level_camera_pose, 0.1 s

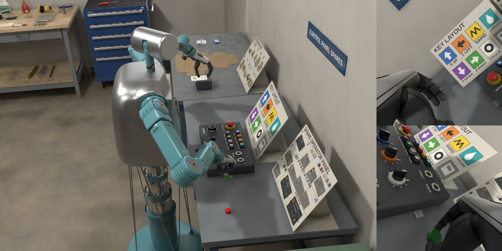R 106 1226 1523, 0 100 0, 83 0 56, 12, tips 15 28 124, 15 66 125, 6 44 67. L 28 986 2132, 0 100 0, -100 0 -8, 38, tips 15 -20 124, 24 -73 126, 6 -74 125. Base. Camera 1304, -3 53 85, 100 6 0
R527806631500600500583500556012t500500500i500500500m500500500 L507747783500600500400500492038t500500500i500500500m500500500 B500500500

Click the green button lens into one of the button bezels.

R532803643500600500583500556000t500504499i500496499 L507747783500600500400500492039m500499500
